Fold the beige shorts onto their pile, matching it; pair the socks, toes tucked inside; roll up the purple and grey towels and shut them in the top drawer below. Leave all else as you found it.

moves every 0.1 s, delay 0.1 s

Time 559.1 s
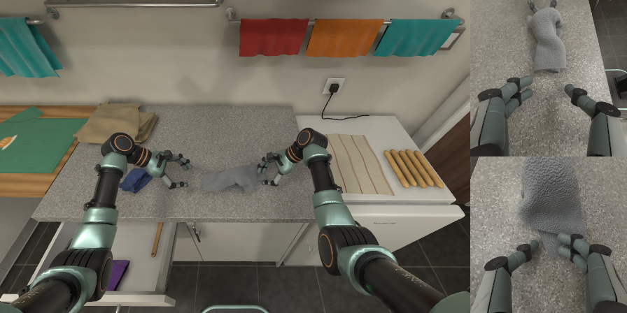C549 R529666370446584503482486597028t500477645i512521646m488522646e562616288 L458654361567574510500514401050t500534645i512467647m488467646e425620276 E500550

R500502502503501501500i500495500m500496500
R500502501504501500500t500504500i500496500m500497501
R500502501504500500500t500504500i500496500m500497501
R500502501504500501500t500504500i500495500m500497500
R500502502504500501500t500504500m500496500
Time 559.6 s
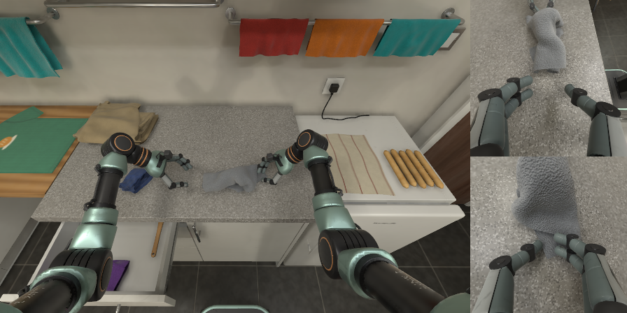C549 R529666371445583508483479596014t500484645i512514646m488515646e562617287 L458654361567574510500514401050t500534645i512467647m488467646e425620276 E500550

R500501502503500501500t500504500i500495500m500496500
R500501502502500500500t500504501i500495500m500497501
R500501502t500504501i500495500m500497501
Rt500504500i500495500m500497501
R500501499t500506500i500495500m500497501
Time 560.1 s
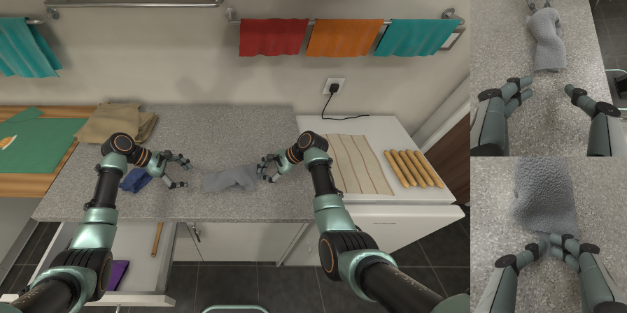C549 R529666373444582511483476595002t500490646i512508647m488509646e562617287 L458654361567574510500514401050t500534645i512467647m488467646e425620276 E500550

Rt500506500i500495500m500497501
Rt500506500i500495500m500496501
R500501498t500507499i500495500m500495500
R500499498t500514493i500491496m500490496
R500495499t500525485i500482490m500480490
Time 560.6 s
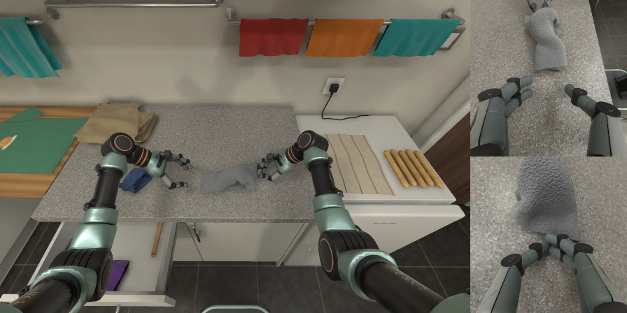C549 R528665373444582511483475595000t500493647i512503647m488508648e562617286 L458654361567574510500514401050t500534645i512467647m488467646e425620276 E500550

R501490500t500532478i500475485m500473485
R502486501m500478487
R503484501500502500500t500525482i500478486m500481489
R503484502500504500500t500522484i500482488m500483490
R503485503500504500500
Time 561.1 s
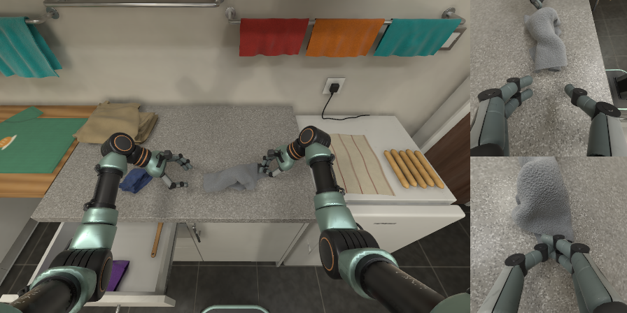C549 R529660373445582512485476596000t500503642i512496644m488499644e562617287 L458654361567574510500514401050t500534645i512467647m488467646e425620276 E500550

R503486505500503500500t500492503i500508503m500506503
R503486506500503500500
R503486506500503501500
R502489504t500499500i500501500m500499500
R502492502500502500500i500501500m500499500
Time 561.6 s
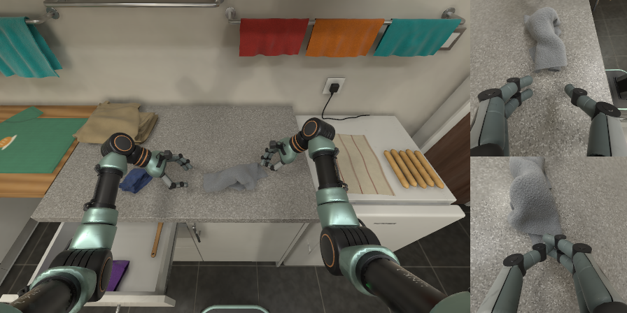C549 R531653377445582515490476597000t500500643i512499645m488502645e563615289 L458654361567574510500514401050t500534645i512467647m488467646e425620276 E500550

Rt500497500i500503500m500501500
Rt500495501i500505502m500503501
R500499499i500506502m500504501
Ri500505502m500503501
Ri500506502m500504501 L501499500t500497500i500504500m500504500
R499499500t500489502i500511503m500509502 L504499501500500501500t500489500i500511500m500511500
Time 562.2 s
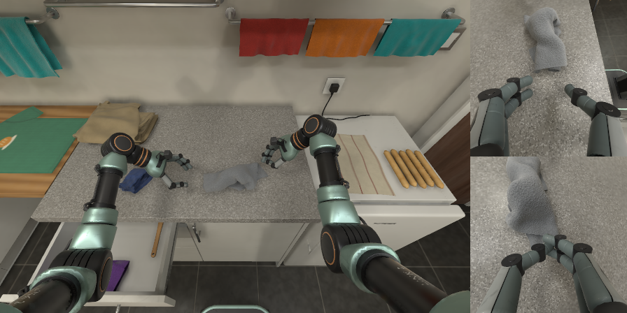C549 R531652377445582516492476597000t500500642i512499644m488502645e563615289 L458654361567574510500514401049t500534645i512467647m488467646e425620276 E500550

R497500501499500500500t500478503i500522504m500519503 L507499503500500502500t500493499i500506499m500506499
R494500503499501500500t500472503i500526504m500525503 L511499505499500503500t500499500i500502500m500502500
R493500504498501500500t500475503i500523503m500520502 L513499507498500504500t500499500i500502500m500501500
R492501505498501500500t500488500i500513500 L514498508498500505500t500487497i500511498m500510498
R492501505498501500500t500496500m500504499 L514499507499499505500t500498500i500503500m500502500
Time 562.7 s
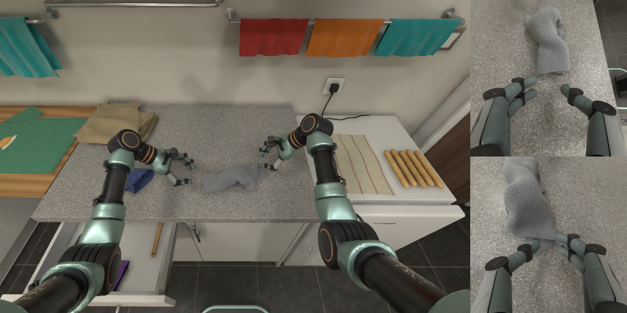C549 R528652379446583514492479597034t500473645i512523648m488525648e561613292 L462654364563577509500512401035t500527645i512475646m488475646e431619280 E500550

R492501504498502500500t500500501i500503499m500500499 L514499507499499505500t500498500i500503500m500502500
R492501504497502500500i500500499 L514499507499500505500t500489497i500510498m500510498
R492501504497502500500t500502500i500499500 L515499508498500506500t500497500i500503500m500502500
R492501504498501500500i500499500 L514500507498499506500t500504502i500496501m500498501
R493502504497502500500t500501500 L514500507498499506500t500508503
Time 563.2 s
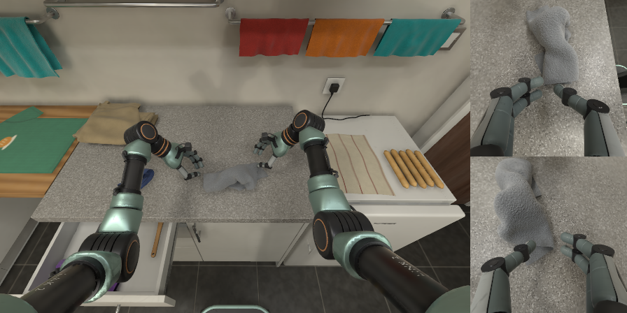C549 R524653382446583512495483598037t500472645i512527647m488526647e558610295 L469654368555583507500508400016t500516643i512484645m488483645e440617286 E500550

R493502504497502499500t500501500m500499500 L514500507498499507500i500495501
R493503504496502499500 L514500507498500509500
R494504503496502500500i500499500 L512501505497500509500
R496506502497502500500 L507504503498499507500
R498509500498502500500 L503507501499499505500
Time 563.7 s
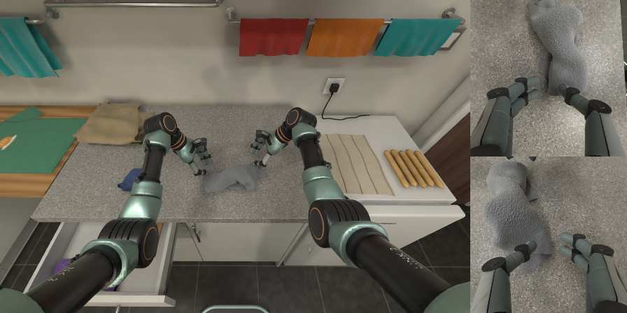C549 R520656384447584508499490599036t500473645i512526647m488526647e556605300 L475655372544590503500504400027t500523646i512478647m488479646e449612291 E500550

R500512498 L500511499
R500513498 L500513498
R500514499500500500500 L499515498
R500513499 L500515499
R501511499 L500512499
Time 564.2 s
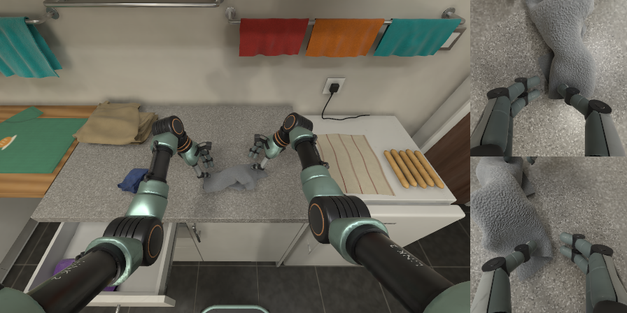C549 R520663384447584507500492600035t500473645i512525647m488526647e556604301 L476662372541591503500503400027t500523646i512478647m488479646e450613291 E500550

R500507499 L500508499
R500504498
Rt500501501
hold
hold
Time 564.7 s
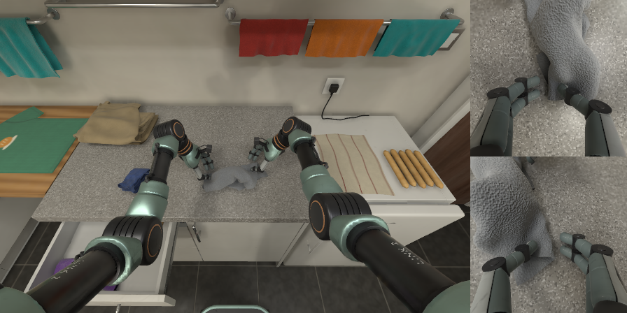C549 R520665385447584507500491600034t500474645i512525647m488526647e556603302 L476664373541591503500503400027t500522645i512478647m488479646e449612292 E500550

R500502498501500500500t500504501i500495500m500495500 L500504498t500497501i500504500m500504500
R500502496502500500500t500505500i500494500 L500504497t500496500i500505500
R500502495503500500500t500506500i500494500m500495500 L500504496502500501500t500496500i500505500m500504500
R500502495503500499500t500506500i500494500m500494500 L499503495t500496500i500505500m500504500
R500502496503500499500t500505500i500494500m500495500 L499503495503500500500t500497501i500505500m500504500
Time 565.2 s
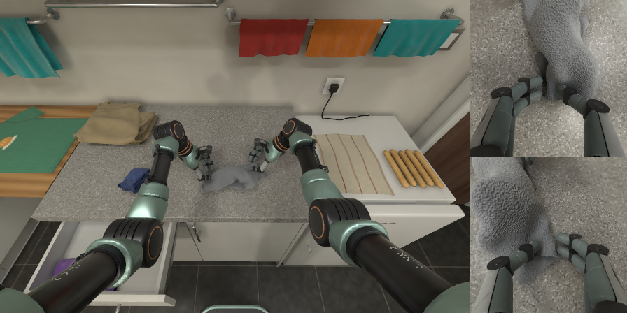C549 R520665384447584510500488599022t500480646i512519647m488520647e556607299 L476664372540591504500505400017t500518645i512484647m488483646e450614290 E500550

R500502496503500500500t500505500i500494500m500494500 L499504496t500497501i500505500m500504500
R500502495504500500500t500505500i500494500m500494500 L499503496503500500500t500497501i500505500m500504500
R500502495505500500500t500505500i500494500m500494500 L499503496503500500500t500497501i500505500m500504500
R500503495507500500500t500505500i500494499m500494499 L500504497503500500500t500497501i500506500m500505500
R500503495507500500500t500505500i500494500m500492499 Lt500497501i500506500m500505500
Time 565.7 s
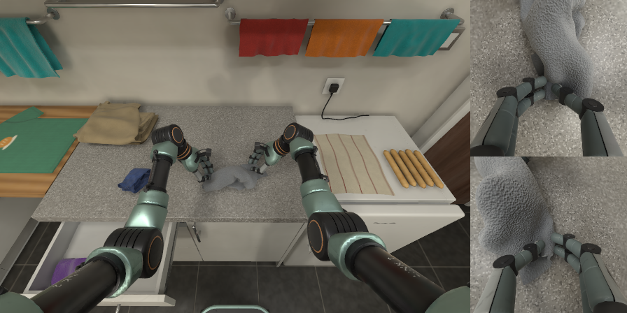C549 R520665382446583516500481598007t500488645i512510647m488514648e556612293 L476664370541591508500509400006t500512645i512489647m488488647e450617286 E500550

R500502497505500499500t500505500i500494500m500492499 L500504499502500501500t500501500i500507499m500505500
R500502499t500504500i500495500m500493499 L500504499i500508499m500506500
R500502500502500500500t500504501i500494500m500492499 L500504499501500500500i500508499m500506500
Rt500499500i500495499m500491498 L500504498501500500500i500508498m500507499
Rt500511495i500491496m500487495 Lt500500501i500504498m500508499
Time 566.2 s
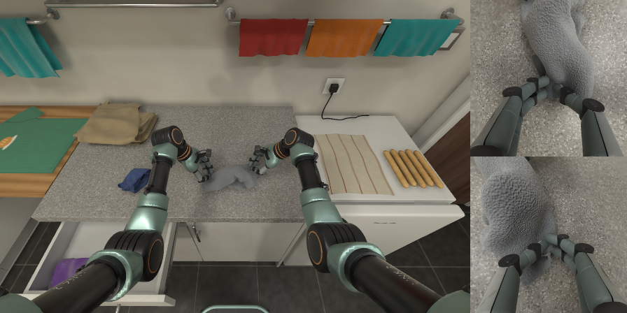C549 R520665381446582521500475597000t500491646i512502647m488510649e555615290 L476664371541591511500512401004t500514645i512494648m488493648e450617285 E500550

Rt500523487i500483491m500478489 Lt500494498i500508496m500507497
Rt500531480i500478486m500471484 Lt500482492i500517492m500516492
Lt500472484i500525486m500524486
Lt500471482i500526485m500525485
Ri500482489 L500504497
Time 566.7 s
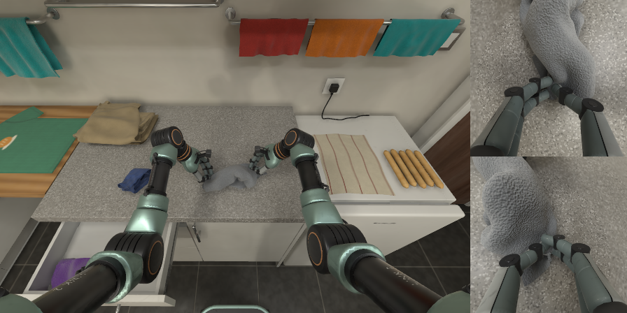C549 R520665381447582521500475597000t500494645i512497644m488509648e556615289 L476664370541591511500512401000t500511644i512501645m488496646e450618284 E500550

Lt500473484i500521487m500523487
Lt500475485i500510493
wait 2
R500498498 L500498498
R500494498 L500494498
R500489498 L501490498
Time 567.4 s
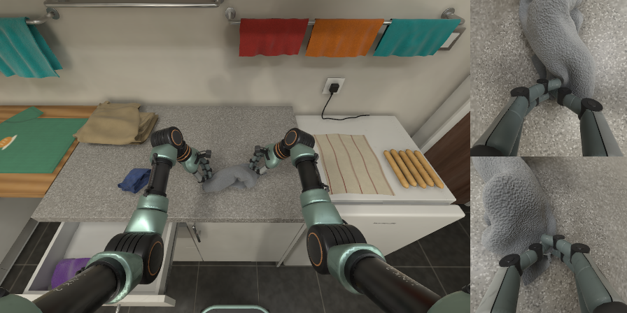C549 R520664381447582521500475597000t500494645i512496644m488509648e555615289 L475664370540591511500512401000t500509643i512510641m488496646e450618284 E500550

R500485498 L501486499
R501483498500500498500 L501483499502500499500
R502483497500501497500 L500483500505500497500
R503483496500501498500 L500485500505500497500
R503485495499501498500 L501485501505501497500
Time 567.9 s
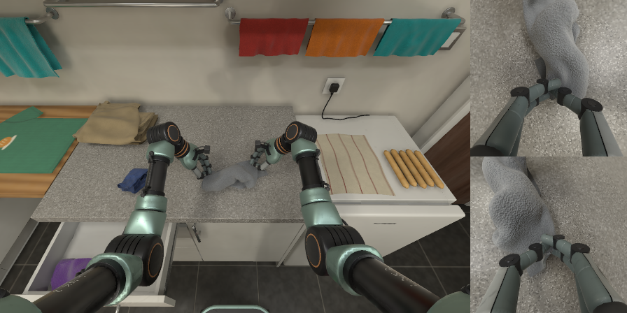C549 R521657380449583522500475597000t500494645i512496644m488509648e554616288 L476656370543589515500517401000t500509643i512510641m488496646e450619282 E500550

R504485496499500498500 L501485501504501497500
R504484496500500498500 L501485501504500498500
R504485496500500498500 L501485501504500498500
R503485495500500498500 L502485500504501498500
R503484495501500499500 L501485499503501498500
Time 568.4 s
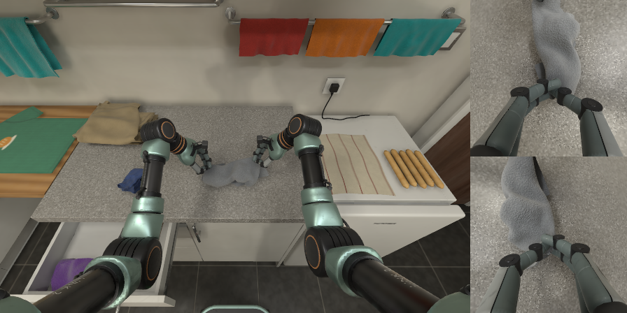C549 R523648378453585522499475597000t500494645i512496644m488509648e554616287 L477648371547586522500525403000t500509643i512510641m488496646e449619282 E500550

R503485494503500501500 L500485498503500499500
R504486493503500501500 L500485499503500499500
R504485493503500501500 L502485499503500499500
R503485493503500501500 L502485499503500499500
R503485493503499501500 L501485499503500499500
